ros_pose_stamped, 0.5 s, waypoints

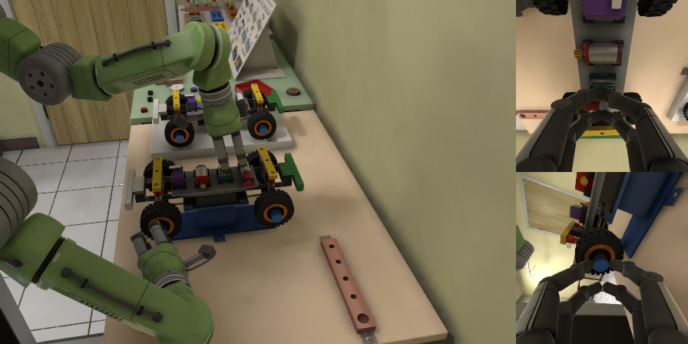R 334 -47 86, -23 95 -19, 33 -11 -94, 22, tips 19 -20 147, 18 18 147, -18 8 143, -18 -8 143. L 507 71 165, 17 1 -98, 1 100 1, 0, tips 18 3 145, 18 -6 145, -18 -5 145, -18 4 146. Base. Camera 431 -670 670, 14 80 -58, 99 -17 0
right_pose: {position: {x: 0.3336, y: -0.0471, z: 0.0862}, orientation: {x: -0.743, y: -0.205, z: -0.021, w: 0.636}}
right_gripper: {position: 0.0219}
right_thumb: {thumb_x: 0.0187, thumb_y: -0.0196, thumb_z: 0.1468}
right_index: {index_x: 0.0184, index_y: 0.0183, index_z: 0.1469}
right_middle: {middle_x: -0.0184, middle_y: 0.0078, middle_z: 0.1433}
right_ring: {ring_x: -0.0184, ring_y: -0.0079, ring_z: 0.1434}
left_pose: {position: {x: 0.5066, y: 0.0711, z: 0.1647}, orientation: {x: 0.006, y: 0.996, z: 0.006, w: 0.087}}
left_gripper: {position: 0.0000}
left_thumb: {thumb_x: 0.0180, thumb_y: 0.0030, thumb_z: 0.1449}
left_index: {index_x: 0.0184, index_y: -0.0057, index_z: 0.1450}
left_middle: {middle_x: -0.0184, middle_y: -0.0047, middle_z: 0.1453}
left_ring: {ring_x: -0.0184, ring_y: 0.0043, ring_z: 0.1456}
base: {forward: 0.0000, left: 0.0000, turn_left: 0.000}

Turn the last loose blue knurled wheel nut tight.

right_pose: {position: {x: 0.3494, y: -0.0456, z: 0.0736}, orientation: {x: -0.524, y: -0.559, z: -0.378, w: 0.519}}
right_gripper: {position: 0.0258}
right_thumb: {thumb_x: 0.0187, thumb_y: -0.0210, thumb_z: 0.1468}
right_index: {index_x: 0.0184, index_y: 0.0213, index_z: 0.1468}
right_middle: {middle_x: -0.0184, middle_y: 0.0188, middle_z: 0.1464}
right_ring: {ring_x: -0.0184, ring_y: -0.0189, ring_z: 0.1465}
left_pose: {position: {x: 0.5050, y: 0.0719, z: 0.1534}, orientation: {x: 0.004, y: 0.996, z: 0.008, w: 0.087}}
left_thumb: {thumb_x: 0.0182, thumb_y: -0.0266, thumb_z: 0.1247}
left_index: {index_x: 0.0184, index_y: 0.0360, index_z: 0.1127}
left_middle: {middle_x: -0.0184, middle_y: 0.0354, middle_z: 0.1129}
left_ring: {ring_x: -0.0184, ring_y: -0.0358, ring_z: 0.1131}
base: {forward: -0.0001, left: 0.0001, turn_left: 0.000}
